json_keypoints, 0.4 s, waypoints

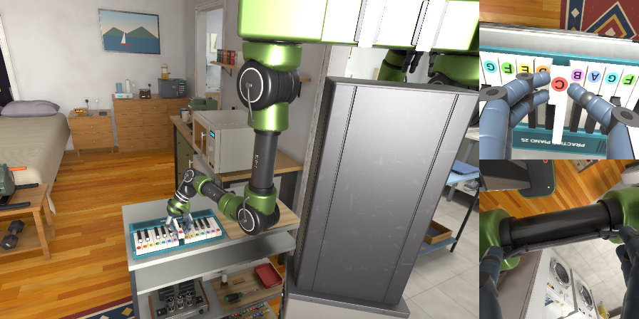R 274 -199 1612, 0 0 -100, 100 0 0, 126, tips 0 -75 146, 12 74 147, -12 74 147. L 262 528 929, 2 -3 -100, -55 84 -3, 18, tips 0 18 144, 12 -17 146, -12 -17 146. Base. Camera -619 191 1641, 92 12 -38, 15 -99 6
{"right": {"points": [274.3, -199.2, 1731.6, 201.1, -199.2, 1611.7, 347.2, -199.2, 1611.5], "thumb": [0.0, -74.9, 145.6], "index": [11.5, 73.6, 146.7], "middle": [-11.5, 73.6, 146.7]}, "left": {"points": [260.1, 531.0, 1048.7, 251.9, 543.4, 928.1, 272.4, 511.9, 929.4], "thumb": [0.0, 17.6, 144.4], "index": [11.5, -17.2, 145.9], "middle": [-11.5, -17.2, 146.1]}, "base": [0.0, 0.0, 0.000]}

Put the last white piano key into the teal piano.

{"right": {"points": [274.2, -199.1, 1731.6, 201.1, -199.1, 1611.7, 347.2, -199.1, 1611.5]}, "left": {"points": [260.3, 531.1, 1035.6, 256.1, 537.6, 915.3, 268.8, 518.2, 916.1], "thumb": [0.0, 7.1, 140.7], "index": [11.5, -9.1, 143.5], "middle": [-11.5, -8.8, 143.5]}, "base": [0.0, -0.1, 0.000]}
